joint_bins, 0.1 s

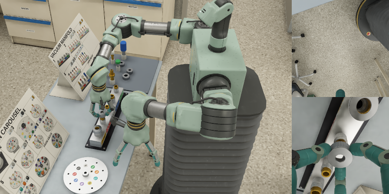R joints 90 15 -104 92 -117 91 -113, 498 -28 972, 0 -1 -100, 95 -30 0, 32, tips 0 -24 146, 20 12 146, -21 12 146. L joints -9 126 11 130 -85 80 -72, 326 361 1162, 0 0 -100, 0 -100 0, 142, tips 0 82 147, 71 -41 147, -71 -41 147. Torso joints 456. Base. Camera 298 1178 2190, 0 -73 -68, -100 -1 1

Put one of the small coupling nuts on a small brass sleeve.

128 128 128 128 128 128 128 29 128 128 128 128 128 128 128 128 128 128 128 128 128 128 128 128 255 128 128 128 128 128 128 128 128 128 128 128 128 128
